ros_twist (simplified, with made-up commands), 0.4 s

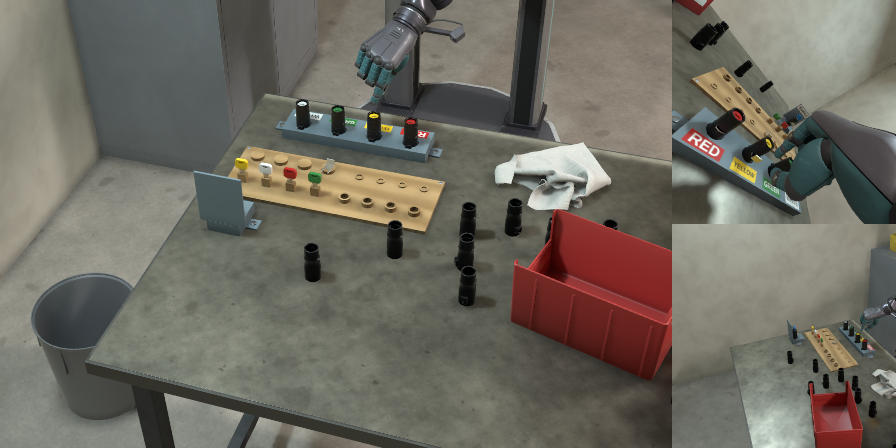R 673 -2 79, 28 -32 -91, 93 -15 34, 0, tips 14 30 122, 22 58 122, 5 29 74, -8 31 75, -17 31 66. Base. Camera 2237 465 1192, -71 -25 -66, -31 95 -3

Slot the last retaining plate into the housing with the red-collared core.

twist: {linear: {x: 0.175, y: -0.061, z: 0.003}, angular: {x: 0.09, y: 0.27, z: -0.44}}
gripper: {position: 0.000}
thumb: {thumb_x: 0.000, thumb_y: 0.000, thumb_z: 0.000}
index: {index_x: 0.000, index_y: 0.000, index_z: 0.000}
middle: {middle_x: 0.000, middle_y: 0.000, middle_z: 0.000}
ring: {ring_x: 0.000, ring_y: 0.000, ring_z: 0.000}
little: {little_x: 0.000, little_y: 0.000, little_z: 0.000}
cmd_vel: {linear: {x: 0.000, y: 0.000}, angular: {z: 0.000}}
